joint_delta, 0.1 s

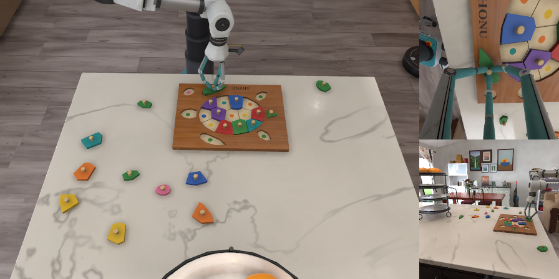R joints 78 101 -97 133 77 -80 130, 305 -509 39, -5 -7 -100, -11 -99 7, 8, tips 0 -10 198, 9 5 198, -8 5 198. Torso joints 448. Base. Camera 697 -1412 1013, -25 55 -80, 91 41 0

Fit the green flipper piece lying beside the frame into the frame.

R498512493499498528489512t500519493i475484487m526483486 B500500500
